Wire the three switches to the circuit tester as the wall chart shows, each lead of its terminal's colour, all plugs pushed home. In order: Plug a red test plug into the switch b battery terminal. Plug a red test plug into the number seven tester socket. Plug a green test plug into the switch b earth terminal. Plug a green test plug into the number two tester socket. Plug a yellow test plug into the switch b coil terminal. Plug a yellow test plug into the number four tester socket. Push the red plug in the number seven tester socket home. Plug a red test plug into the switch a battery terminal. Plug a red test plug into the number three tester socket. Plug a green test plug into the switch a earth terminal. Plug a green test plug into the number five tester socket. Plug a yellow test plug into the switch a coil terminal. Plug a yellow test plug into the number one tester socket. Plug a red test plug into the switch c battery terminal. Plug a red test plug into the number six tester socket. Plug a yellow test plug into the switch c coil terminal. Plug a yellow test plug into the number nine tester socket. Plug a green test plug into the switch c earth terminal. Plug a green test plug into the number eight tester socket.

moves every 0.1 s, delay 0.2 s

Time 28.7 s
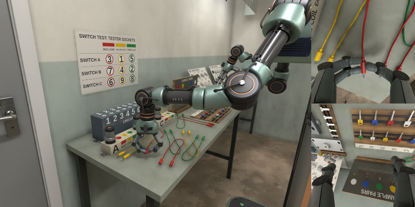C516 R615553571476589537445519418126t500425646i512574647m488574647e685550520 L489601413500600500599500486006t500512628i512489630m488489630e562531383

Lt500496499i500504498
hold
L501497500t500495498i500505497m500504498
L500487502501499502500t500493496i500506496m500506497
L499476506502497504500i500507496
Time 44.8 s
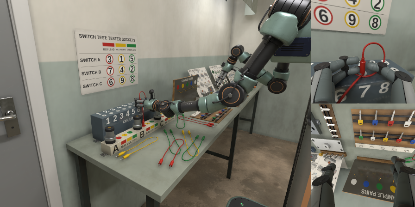C516 R615553571476589537445519418126t500425646i512574647m488574647e685550520 L474572509434500575575498566014t500516630i512485631m488485630e576544423

L520492478
L526488471m500501500
L531484467m500502500
L535480462500501502500
L538477458499502504500
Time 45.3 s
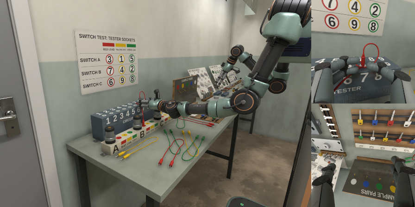C516 R615553571476589537445519418126t500425646i512574647m488574647e685550520 L484568497434500575575498566014t500516630i512485631m488483631e589549408

L538474456495504509500
L538473455490508514500
L535478459486510519500
L531486464483511521500
L527494469481511522500
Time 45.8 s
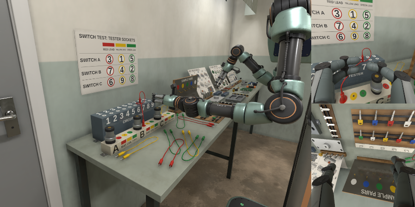C516 R615553571475589537445519418126t500425646i512574647m488574647e685550520 L506555472443500582580522556014t500516630i512485631m488485631e598541373

L524500474480511522500
L524505478479512522500
L524508482478512520500
L521510487477510519500
L519510492475508519500
